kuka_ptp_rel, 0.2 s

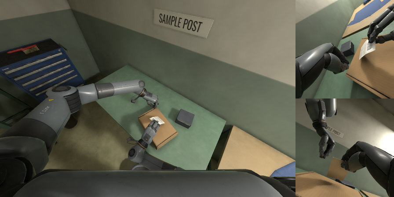R joints 0 1 -63 58 -96 -106 130, 406 -46 174, 79 -49 -37, 22 -34 91, 0, tips 17 41 123, 24 53 124, 6 54 125, -13 48 120. L joints 64 34 -80 77 119 -43 -67, 536 -44 178, -3 -17 -99, 14 98 -17, 0, tips 16 -41 123, 24 -52 124, 6 -51 125, -13 -51 121. Torso joints 853. Base. Head 0 52. Camera 125 0 801, 61 0 -79, 0 -100 0

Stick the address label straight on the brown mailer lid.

R: PTP_REL {A1 0.02, A2 -0.30, A3 -0.09, A4 -0.40, A5 -0.02, A6 -0.17, A7 0.17}
R: GRIP(0.2)
R: SET_index({index_x 0.0, index_y 1.5, index_z 0.1})
L: PTP_REL {A1 0.08, A2 0.06, A3 -0.12, A4 0.23, A5 -0.09, A6 0.16, A7 0.21}
